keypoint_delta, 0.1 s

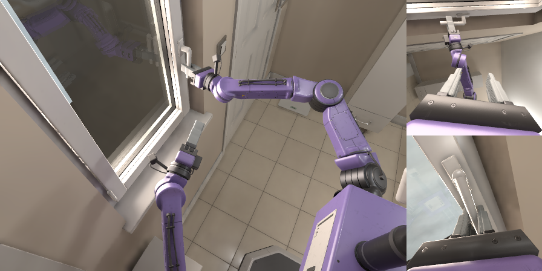R -73 659 795, -71 7 70, 69 26 68, 20. L -26 608 446, 35 -20 91, 19 -94 -28, 57. Camera 1901, -1 82 57, 100 1 0

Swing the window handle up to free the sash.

R484478479509518506478520474 L497501498499499499500499499
